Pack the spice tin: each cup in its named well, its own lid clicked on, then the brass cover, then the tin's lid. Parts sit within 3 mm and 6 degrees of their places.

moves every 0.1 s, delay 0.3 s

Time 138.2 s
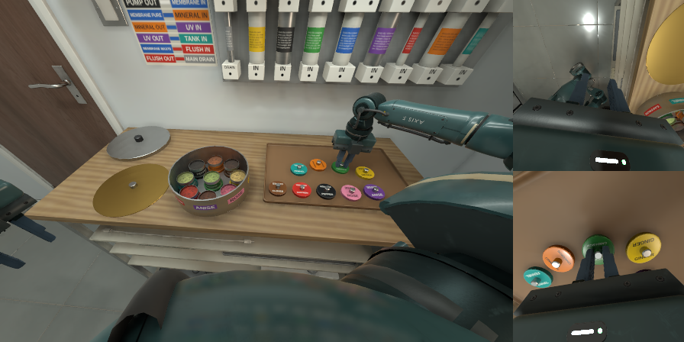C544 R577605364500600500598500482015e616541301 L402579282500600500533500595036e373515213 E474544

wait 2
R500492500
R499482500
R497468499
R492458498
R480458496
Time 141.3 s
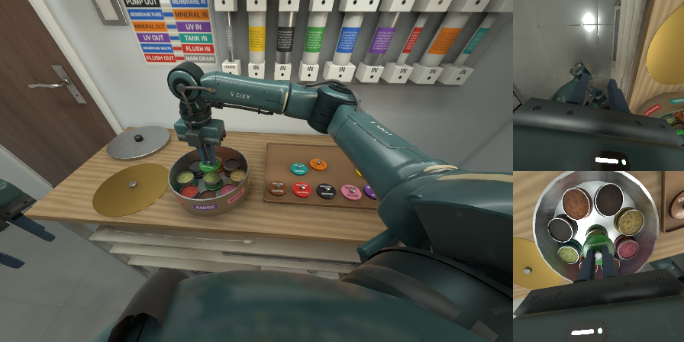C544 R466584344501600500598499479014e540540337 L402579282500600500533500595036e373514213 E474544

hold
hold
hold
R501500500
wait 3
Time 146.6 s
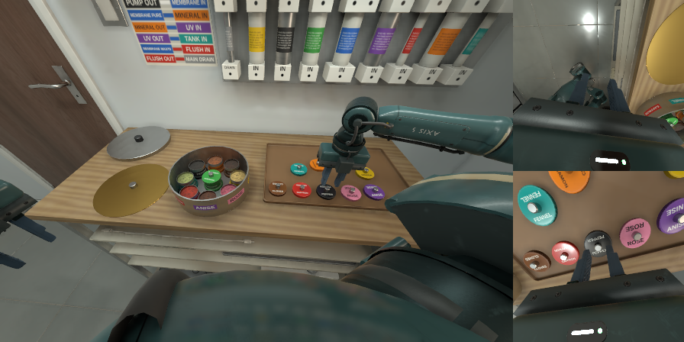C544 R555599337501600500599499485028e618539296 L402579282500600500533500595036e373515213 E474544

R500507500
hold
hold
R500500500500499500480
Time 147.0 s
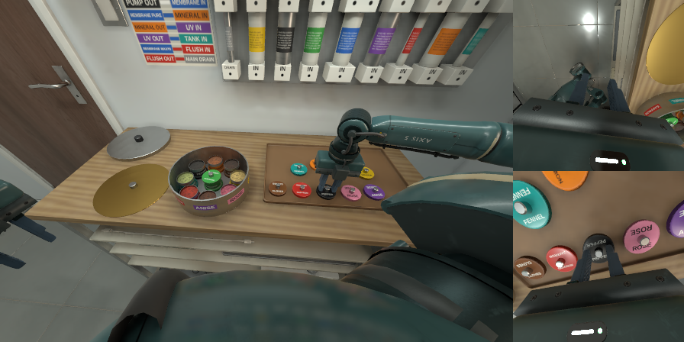C544 R555605336501600500599499485028e618540297 L402579282500600500533500595036e373515213 E474544

hold
hold
hold
hold
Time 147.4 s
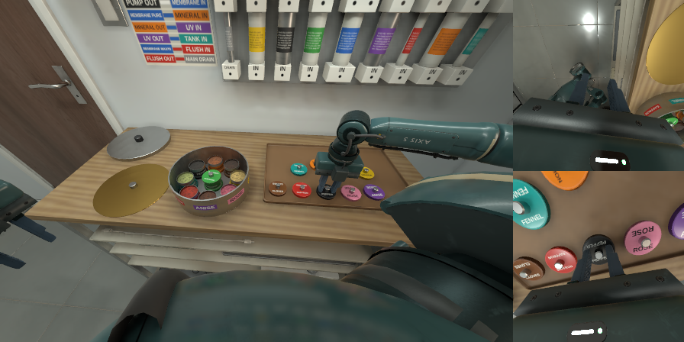C544 R555605336501600500599499486023e618540297 L402579282500600500533500595036e373515213 E474544

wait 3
R500491500
R500480500
R496466501
R490456502
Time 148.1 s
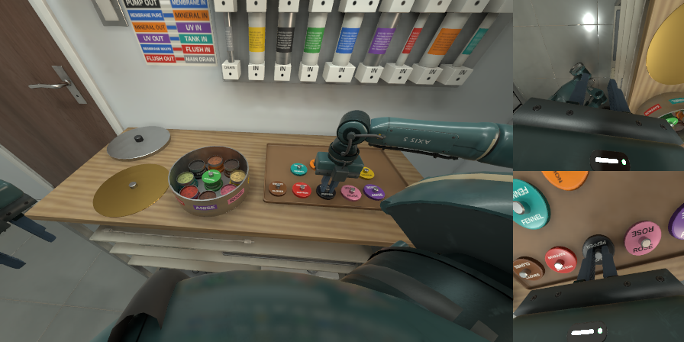C544 R555605336501600500599499486014e618540297 L402579282500600500533500595036e373515213 E474544

R476458504500500500500
R463467507
R452482510e466503546
R447494511500499500500e461502545
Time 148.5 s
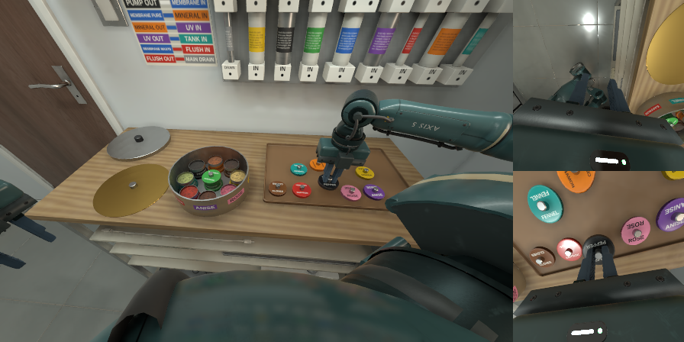C544 R553592337500600500599500486014e617539298 L402579282500600500532500595036e373515213 E474544

R445500512e456501542
R445501512
R445501511
R445501511
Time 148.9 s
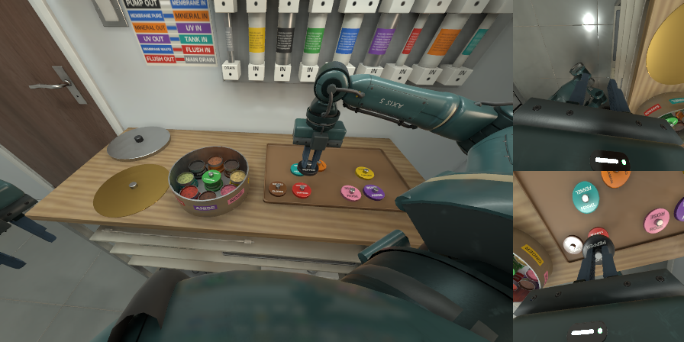C544 R534583341501600500599499486014e603541316 L402579282500600500533500595036e373515213 E474544

R444501511
R445502511
R445502511501499501500
R445501512
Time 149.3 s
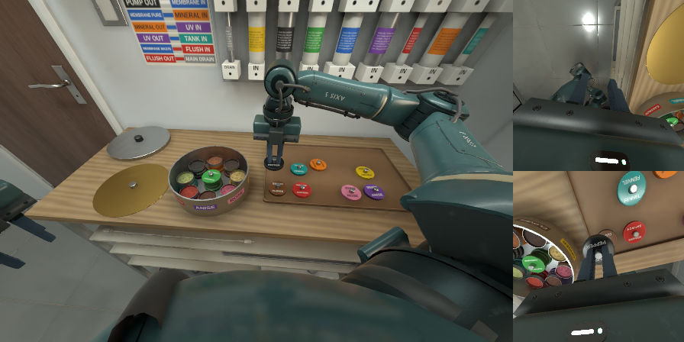C544 R510583346501600500599499487014e582541331 L402579282500600500533500595036e373515213 E474544

R445501512
R445501512
R445501512500499501500
R446501512
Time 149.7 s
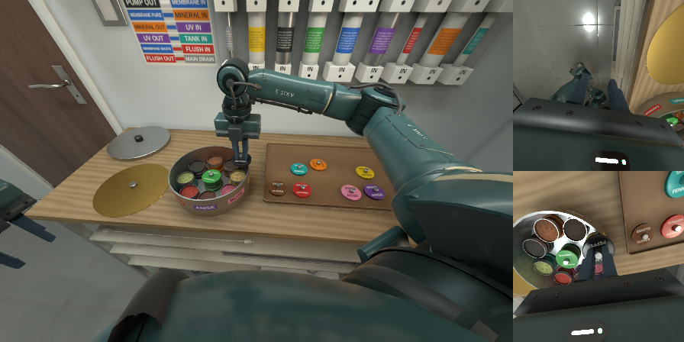C544 R486584351501600500599499487014e559541337 L402579282500600500533500595036e373515213 E474544

R452502510
R460501509
R475500507
R488500504
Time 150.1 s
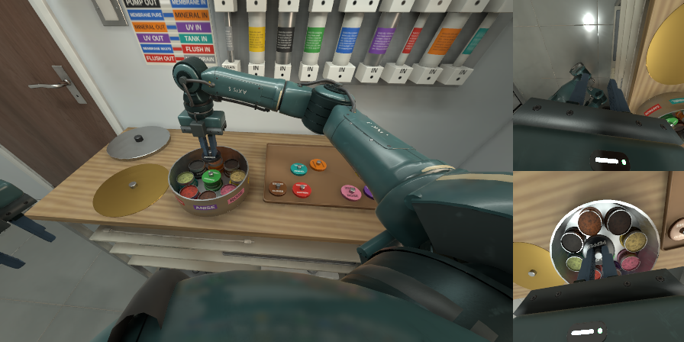C544 R462584356501600499599499488014e534540336 L402579282500600500533500595036e373515213 E474544

R496501502
hold
hold
hold
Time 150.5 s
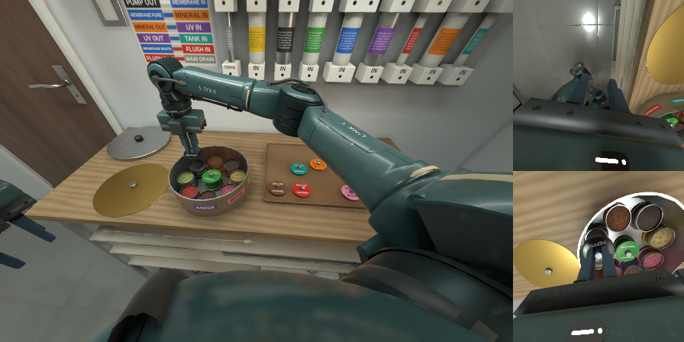C544 R450584358500600500599500488014e520538332 L402579282500600500533500595036e373515213 E474544

R500506501
R500512502
R500520501
R500525501
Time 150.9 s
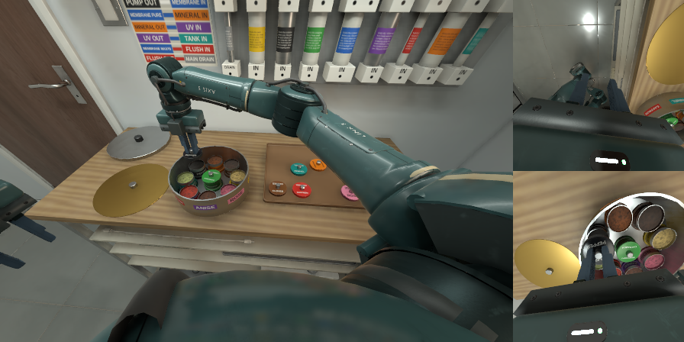C544 R450585358500600500599500488014e520538332 L402579282500600500533500595036e373515213 E474544

R500523500
R500518500
R500516500
R500515500
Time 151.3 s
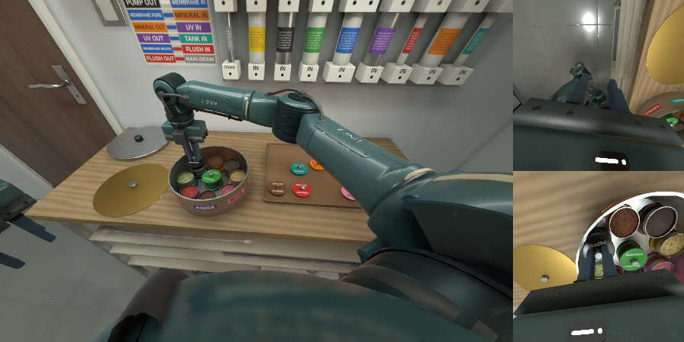C544 R450594359500600500599500488014e520542332 L402579282500600500533500595036e373515213 E474544

R500515501
R500517501500500499510
R500517501499500499504
hold
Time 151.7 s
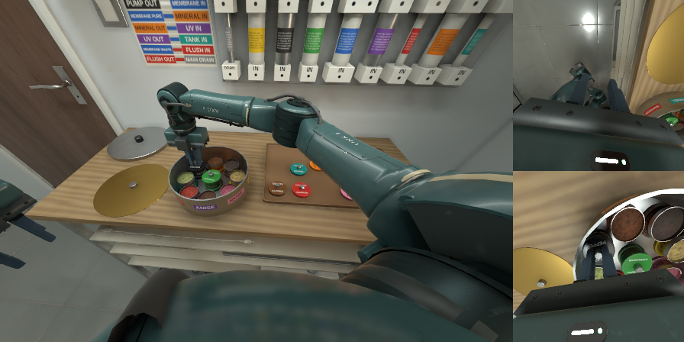C544 R450597359499600501599501488014e520545333 L402579282500600500533500595036e373515213 E474544

hold
hold
hold
hold
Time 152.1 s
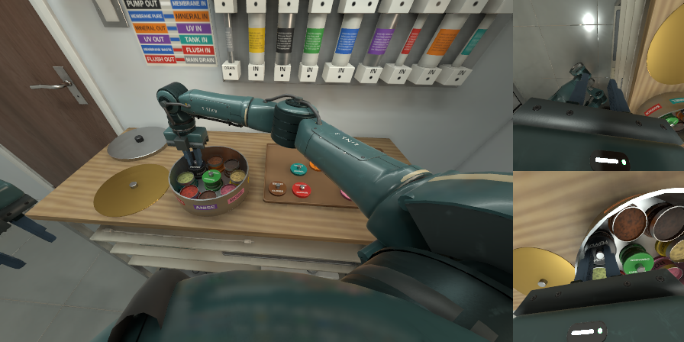C544 R449597359499600500599501488020e519545332 L402579282500600500533500595036e373515213 E474544

hold
R503508500
R503498500
R506478500
R511459501
R527464502501501500500
